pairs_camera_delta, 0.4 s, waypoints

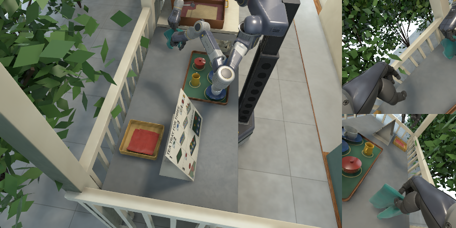R 35 -614 1735, 0 57 82, -42 74 -52, 0, tips 16 39 123, 17 54 124, 7 45 63, -10 43 56, -22 42 51. L 33 -409 1443, -17 51 85, 90 43 -8, 22, tips 15 -21 124, 15 -72 126, 6 -44 74, -10 -40 66, -21 -39 59. Base. Camera 1270, 0 -57 -82

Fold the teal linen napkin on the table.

R: position x=-20 y=+47 z=-32 rotation rx=+0.1 ry=-2.5 rz=-2.9 grip=+1 thumb thumb_x=+0 thumb_y=+5 thumb_z=-2 index index_x=+0 index_y=-4 index_z=-2 middle middle_x=+0 middle_y=-1 middle_z=+0 ring ring_x=+0 ring_y=+0 ring_z=+0 little little_x=+0 little_y=+0 little_z=+0 | L: position x=+0 y=+32 z=+7 rotation rx=-0.1 ry=+3.2 rz=+3.6 grip=-1 thumb thumb_x=+0 thumb_y=-1 thumb_z=+0 index index_x=+0 index_y=+0 index_z=+0 middle middle_x=+0 middle_y=+0 middle_z=-1 ring ring_x=+0 ring_y=+0 ring_z=+0 little little_x=+0 little_y=+0 little_z=+0 | base forward=+0 left=+0 turn_left=+0.0
